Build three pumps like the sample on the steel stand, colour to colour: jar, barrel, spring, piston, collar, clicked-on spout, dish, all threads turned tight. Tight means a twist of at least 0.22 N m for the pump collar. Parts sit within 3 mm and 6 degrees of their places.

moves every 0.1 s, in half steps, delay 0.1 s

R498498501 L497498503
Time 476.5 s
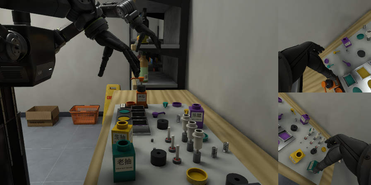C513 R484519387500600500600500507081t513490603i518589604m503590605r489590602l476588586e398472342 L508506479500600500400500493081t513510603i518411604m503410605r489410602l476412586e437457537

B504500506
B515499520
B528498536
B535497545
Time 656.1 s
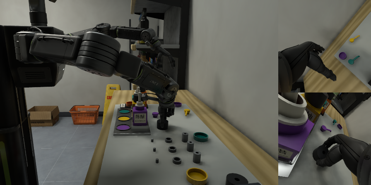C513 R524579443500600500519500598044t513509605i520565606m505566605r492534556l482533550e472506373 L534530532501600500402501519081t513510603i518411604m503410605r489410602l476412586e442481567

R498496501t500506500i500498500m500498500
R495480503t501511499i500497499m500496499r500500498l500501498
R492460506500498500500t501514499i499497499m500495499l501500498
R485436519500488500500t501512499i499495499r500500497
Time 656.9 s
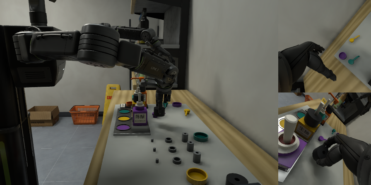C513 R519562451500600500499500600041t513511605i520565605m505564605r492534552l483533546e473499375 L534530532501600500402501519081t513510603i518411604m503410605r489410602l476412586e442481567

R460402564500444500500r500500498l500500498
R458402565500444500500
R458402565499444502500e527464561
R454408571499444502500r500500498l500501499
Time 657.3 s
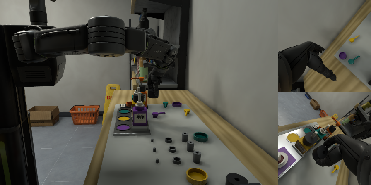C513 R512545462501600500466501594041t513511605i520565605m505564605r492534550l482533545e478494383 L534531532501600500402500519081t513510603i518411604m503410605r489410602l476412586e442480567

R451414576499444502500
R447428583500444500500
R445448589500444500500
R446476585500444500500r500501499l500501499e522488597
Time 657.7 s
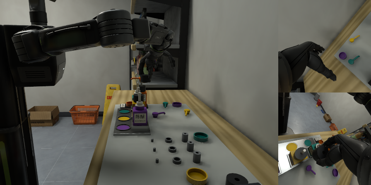C513 R504532476501600500437501577041t513511605i520565605m505564605r492534548l482534544e482489397 L534531532501600500402501519081t513510603i518411604m503410605r489410602l476412586e442480567

R451500574500446500500e516484595
R462516556500454500500e510490579
R476520537500462500500e505490566
R487514519502476501500r499501499e502494540
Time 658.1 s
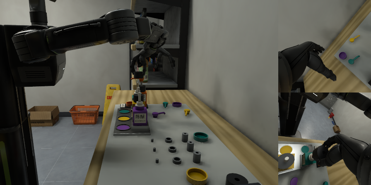C513 R497534487501600499417501556041t513511605i520565605m505564605r492535548l482535543e484486411 L534531532501600500402501519081t513510603i518411604m503410605r489410602l476412586e442480567

Re501496521
R496502499
hold
hold
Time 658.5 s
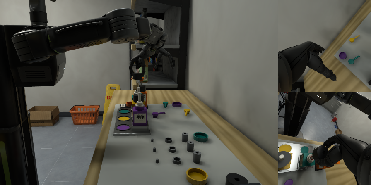C513 R497535488500600500414500551041t513511605i520565605m505564605r491535547l482535543e484486413 L534531532501600500402501519081t513510603i518411604m503410605r489410602l476412586e442480567

hold
hold
hold
R497498497
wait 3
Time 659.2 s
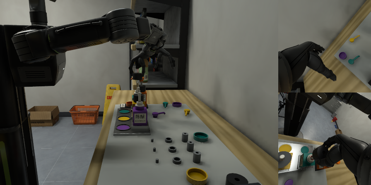C513 R496535487500600500414500551041t513511605i520565605m505564605r491535547l482535543e484486413 L534531532501600500402501519081t513510603i518411604m503410605r489410602l476412586e442480567

R498510499504500499500
R500520500508500500500
R500536500
R500546500
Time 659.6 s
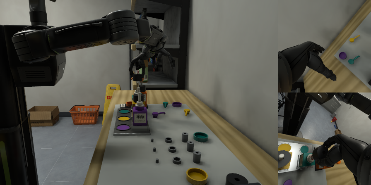C513 R497538488500600503414498551041t513511605i520565605m505564605r491535547l482535543e484488411 L534530532501600500402501519081t513510603i518411604m503410605r489410602l476412586e442480567

R498546499e503524503
R498538499e503518505
R496526499e502510507
R497520497
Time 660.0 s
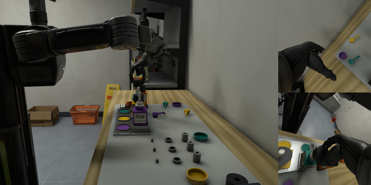C513 R497544488500600504414498551041t513511605i520565605m505564605r491535547l482535543e485491412 L534531532501600500402501519081t513510603i518411604m503410605r489410602l476412586e442480567

hold
R499506498
hold
hold
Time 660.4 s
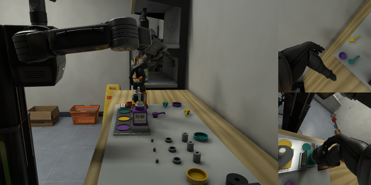C513 R497547488500600504414498551041t513511605i520565605m505564605r491535547l482535543e485492412 L534531532501600500402501519081t513510603i518411604m503410605r489410602l476412586e442481567

hold
Rt500513498i499493499r500501500
Rt501514498i499492499m500493499e502518501
Rt501515498e503538497
Rt501512499i499493499m500494499e504550499
R498502499t500510499i499494499m500495499
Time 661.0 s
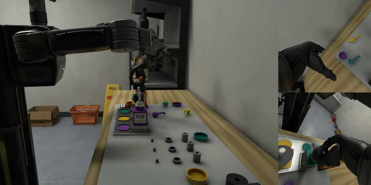C513 R497547488500600504414498551041t513511605i520565605m506564605r491536547l482535543e485497411 L534531532501600500402501519081t513510603i518411604m503410605r489410602l476412586e442481567

R498512499
R498522499
R498530499
R499530498
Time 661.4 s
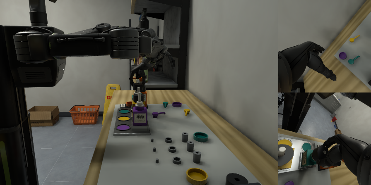C513 R497549488500600504414498551041t512510605i520565605m505564605r491536547l482535543e485500411 L534530532501600500402501519081t513510603i518411604m503410605r489410602l476412586e442481567

R499524498
R499516498500508500500
R498508499501534498500
R498506499501566498500t501513499e493492447
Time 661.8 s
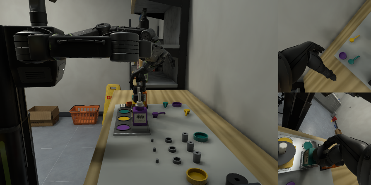C513 R497553488500600504416498554041t512510605i520564605m505564605r491536547l482535543e485502410 L534530532501600500402501519081t513510603i518411604m503410605r489410602l476412586e442481567

R500504500501598498500t501515498i500494499m500494498
R501500498500620500500t502516498i500493499e482452421
R499498498502626499500t502515498
R496498499502622499500i499492499e480404468
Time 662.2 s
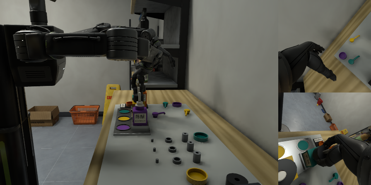C513 R498554488503600501458500591041t512511604i521565605m506565605r491536547l482535543e483495397 L535531532501600500402500519081t513510603i518411604m503410605r489410602l476412586e442481567

R496498499504612499500m499493498
R496498499504604501500e486422507
R494498498504598501500e497482503
R498500499502610501500
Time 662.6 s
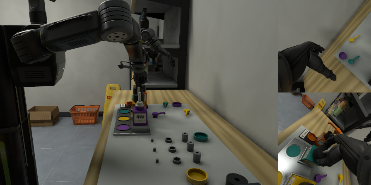C513 R497554487504600499523500597041t512511604i521565605m505564605r491536547l482535543e481482397 L534530532501600500402501519081t513510603i518411604m503410605r489410602l476412586e442481567

R502498501503624497500
R502498501503636497500e518514571
R499498502503640495500e512476604
R499498502501642496500e496436642
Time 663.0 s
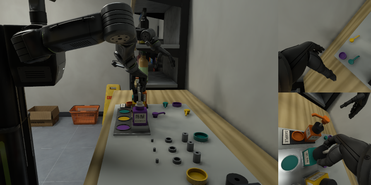C513 R497554487502600497582500558041t512511604i520565605m505564605r491536547l482535543e483484406 L534530532501600500402501519081t513510603i518411604m503410605r489410602l476412586e442481567

R500498500499642496500e475414663
R499498496497642497500e453408670
R499496496497642497500e445432659
R499496496497642497500t503515498i498492499e441456646
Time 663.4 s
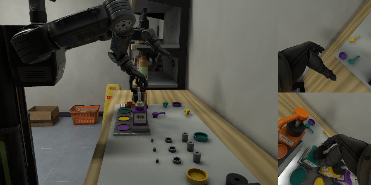C513 R497554488500600496599500489041t512511604i520564605m505564605r491536547l482535543e479473426 L534530532501600500402501519081t513510603i518411604m503410605r489410602l476412586e442481567

R497498495497636497500e438474633
R497498497499598498500e452488597
R496496499499554498500
hold
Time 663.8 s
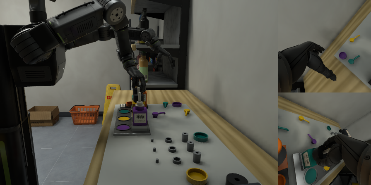C513 R497554487498600496560498420041t512510604i520564605m505564605r491536547l482535543e468466449 L534531532501600500402501519081t513510603i518411604m503410605r489410602l476412586e442481566

Rt503514499i499494499m501495499
Rt503515498i499493499m501494499
hold
R499498498t501509499i500496499m500497499
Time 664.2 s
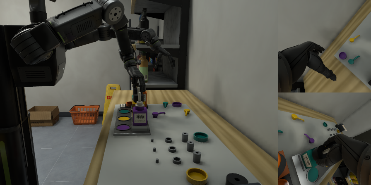C513 R497554487498600496556498417041t513510604i520564605m505564605r491536547l482535543e468466450 L534531532501600500402501519081t513510603i518411604m503410605r489410602l476412586e442480567

Rt500501500i500499500m499500500
Rt499499500i500501500m499501500
Rt499498500i500501500m500502500
R499500498502488499500t500498500i500502500m500502500
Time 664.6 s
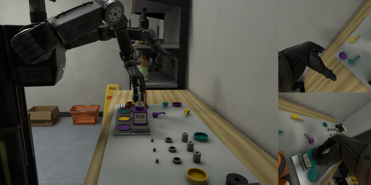C513 R497554487498600495556497417044t513508604i520566606m505565605r491536547l482535543e468466450 L534531532501600500402501519081t513510603i518411604m503410605r489410602l476412586e442481567

R497502497507460498500t500497500i500503500m500503500e519500461
R497504497509424498500t500495500i500507500m500506500r500500501l500499502e539508423
R499502498508392500500t500498500m500506500r500500503l500498504e542506404
R501500498504372501500i500504500r500499503l500499503
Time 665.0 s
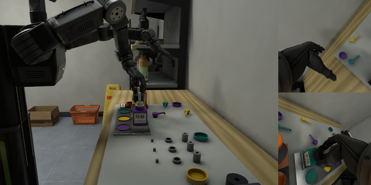C513 R497555487500600499583500444054t512505604i520572606m505571605r491536548l482534545e473466440 L534531532501600500402501519081t513510603i518411604m503410605r489410602l476412586e442481567

R498498499502362501500t500501500r500498505e537516377
R496498501502358501500t500501500r500499503l501500501e536530363
R496498499502358501500r500500503
R499498498502358501500r500500502l500500501
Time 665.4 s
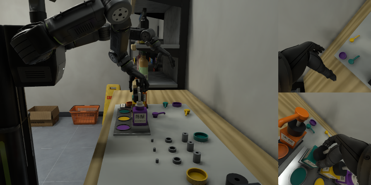C513 R497555488499600499599501512055t513505604i520573606m505572605r492534552l482533547e477467425 L534530532501600500402501519081t513510603i518411604m503410605r489410602l476412586e442481567

R497498497500358500500l500500501e508536384
R497498497502366501500l500500501e503530412
R499498498502384501500r500500501l500500501
R500498500504404499500r500500501l500500501e498508477
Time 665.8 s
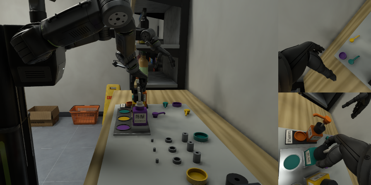C513 R497555487499600497552503586054t513506604i520573606m505572605r492534554l482533548e479472404 L534530532501600500402501519081t513510603i518411604m503410605r489410602l476412586e442480567

R501496502504416499500l500500501
R501496502504412499500l501500501
R500498500502404501500
R499498498501392502500l501500501
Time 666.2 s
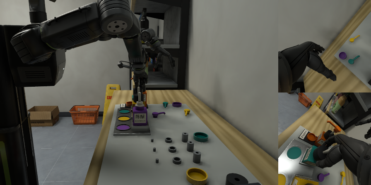C513 R497555488501600498502502600054t513506604i520573606m505572605r492534555l482533549e481483398 L534530532501600500402501519081t513510603i518411604m503410605r489410602l476412586e442481567

R497500497501378502500e523602529
R494498498501366502500
R494498500503358503500e519552598
R493498502503370503500e513516609
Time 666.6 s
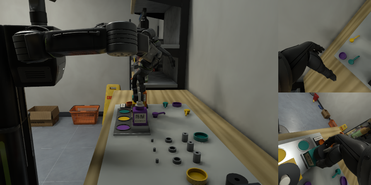C513 R497555487500600499433501574054t513506604i520573606m505572605r492534555l482533550e485498406 L534531532501600500402501519081t513510603i518411604m503410605r489410602l476412586e442481567

R496498501502414501500
R496498501500458500500
hold
hold
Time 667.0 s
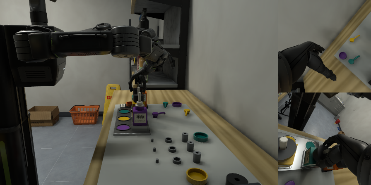C513 R497555488499600500410499544054t513506604i520573606m505572605r492534555l482533550e486498415 L534531532501600500402501519081t513510603i518411604m503410605r489410602l476412586e442480567

hold
hold
hold
Rt500505500i500497500m500496500
R499498498501500498500t500506500i500496500m500495500
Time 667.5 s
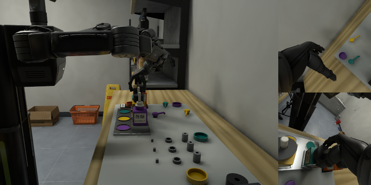C513 R497555488499600499410500544054t513506604i520573606m505572605r492534555l482533550e486498416 L534531532501600500402501519081t513510603i518411604m503410605r489410602l476412586e442480567

Ri500496500
Rt500505500i500496500m500495500
Rt500504500i500496500m501495500
R498498499500504500500t500499500i500495500m501500500
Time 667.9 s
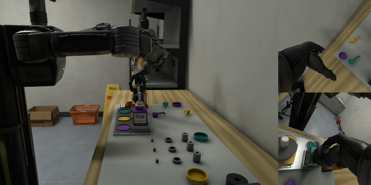C513 R497555488500600500410500544044t512511604i520567606m505567606r492534555l482533550e486498416 L534531532501600500402501519081t513510603i518411604m503410605r489410602l476412586e442480567

R498498499500528500500i500495500e497490479
R498500499500560500500t500504500i500499500m500498500
R499500498501596498500t501512499i499498499m500494499r500500499l500500499e491472425
R499500498501620498500t502517498i499495499m499492498r500500497l500500498
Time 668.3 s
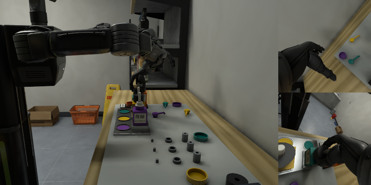C513 R497555488501600499427501568043t512511605i520566606m506566606r492534555l482533549e485495409 L534531532501600500402501519081t513510603i518411604m503410605r489410602l476412586e442481567

R499498498501636498500t502515498i499494499e477426430
R498498499502634501500i499492499m500491498l501500498e470392463
R498498499504604501500r500500498l501500498
R496498499504566501500r500500498
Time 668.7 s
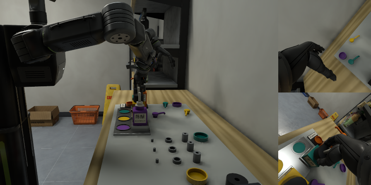C513 R497555488500600498493502600041t513512604i520566605m506566605r492534552l483533547e481480401 L534530532501600500402501519081t513510603i518411604m503410605r489410602l476412586e442481567

R498498499502540501500t501514498i499493499r500500498l500500498
R498498499502528501500
R499498498501526498500r500500498l500500498
R496498499501524498500
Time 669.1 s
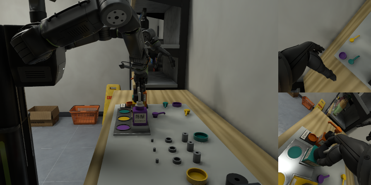C513 R497555488500600500514500599041t512512604i520565605m506566605r492534550l482533545e478470405 L535531532501600500402500519081t513510603i518411604m503410605r489410602l476412586e442481567

R496498499501524498500
R498500499500524500500r500501498l500501499
R499500498498524499500e476458550
R497500497498524499500e489482524
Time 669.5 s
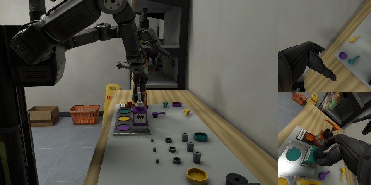C513 R497555488500600499529501596041t512512604i520565605m506566605r492535548l482534544e473459415 L534531532501600500402501519081t513510603i518411604m503410605r489410602l476412586e442481567

R497500497500526500500
R496502499500548500500
R499500498501584498500e544590435
R503498497501618496500
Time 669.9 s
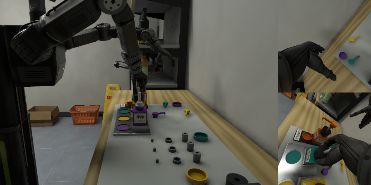C513 R497555488499600498546502589041t512512604i520565605m506566605r492535548l482534543e474462412 L534531532501600500402501519081t513510603i518411604m503410605r489410602l476412586e442481567

R505496497503636497500e527552530
R502498499503644497500
R500500500501644496500e502502610
R498500499499644498500e485484633
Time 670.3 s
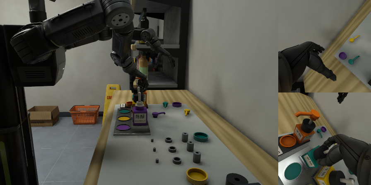C513 R498555487499600500598501520041t512512604i520565605m506566605r492535548l482534543e480472417 L534530532501600500402501519081t513510603i518411604m503410605r489410602l476412586e442481567

R497500497497644497500e463464647
R497500497497644497500e462480635
R495500497497644497500e456488627
R495500497499618498500e461496601
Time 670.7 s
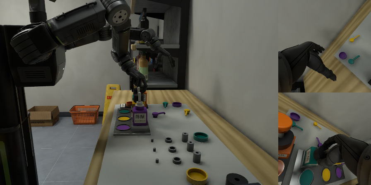C513 R498555487499600500579500439041t512511604i520565605m506565605r492535548l482534543e474468440 L534531532501600500402501519081t513510603i518411604m503410605r489410602l476412586e442481567

R496498499499572498500
hold
R497498497500510500500t503513499i499496500m499494499r499501499l500501499
Rt503511499i499497500m499495499
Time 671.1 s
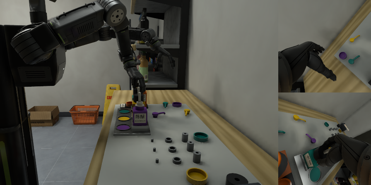C513 R497555488500600500556500417041t512511604i520565605m506565606r492535547l482534543e470467447 L534531532501600500402501519081t513510603i518411604m503410605r489410602l476412586e442481566

hold
R499498498r500501500
Rt501506499i500497499m500497499
Rt500501500i500499500m500499500r500499500
Rt500499500i500501500m500501500r500499500
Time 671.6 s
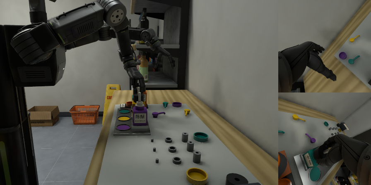C513 R497555488500600500556500417043t513510604i520566605m505566606r491536547l482535542e470468447 L534531532501600500402501519081t513510603i518411604m503410605r489410602l476412586e442481567

Rt500499500i500502500m500502500
R497498497500488500500t500498500i500503500m500503500
R499500498500462500500t500498500i500503500m500503500e513502474
R499500496500428500500t500495500i500505500m500505500r500500501l500499502e527506445
R499498496500396500500t500497500r500499505l500498504
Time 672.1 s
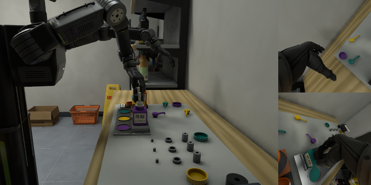C513 R497555488500600499566500425048t513508604i520569605m505569606r491535547l482535542e472467444 L534531532501600500402501519081t513510603i518411604m503410605r489410602l476412586e442480567

R499498498500374500500l500499503e527496408
R496498499502362501500l501498503e531508384
R496498501502360501500l501499504e539538361
R498498499502358501500r500500502
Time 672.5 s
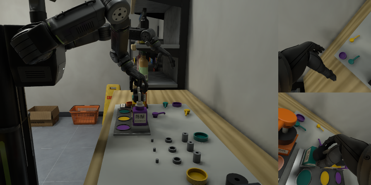C513 R497555488499600499599500489054t513506604i520572605m505573606r491534552l482533546e477468425 L534531532501600500402501519081t513510603i518411604m503410605r489410602l476412586e442481567

R499498498500358500500
R497498497500358500500r500500502e502520391
R495500497502366501500r500500502l500500501
R497498497504386501500
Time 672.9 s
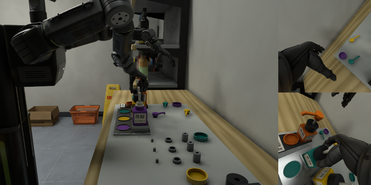C513 R497555488499600498574502567054t513506604i520572605m505573606r491534554l482532549e479472406 L534531532501600500402501519081t513510603i518411604m503410605r489410602l476412586e442480567

R500498500504408501500e490482491
R503494503504424499500e506524479
R503496503502424499500
R500498500502412501500
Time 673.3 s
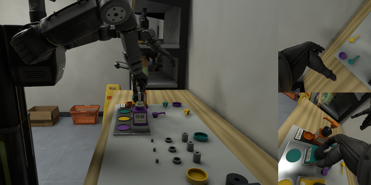C513 R497555488500600499527501596054t513506604i520572605m505573606r492534555l482532550e479474402 L534530532501600500402501519081t513510603i518411604m503410605r489410602l476412586e442480567

R499500496501400502500
R497498495501386502500
R496498499502372501500e523596547
R494498500504362501500
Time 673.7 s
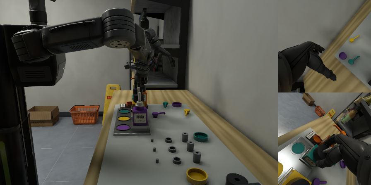C513 R498555487500600498469502595054t513506604i520572605m505573606r492534555l482532550e484495400 L535531531501600500402501519081t513510603i518411604m503410605r489410602l476412586e442480567

R493498502503358503500e516528612
R494498500501390502500e510498602
R496498501500436500500
hold
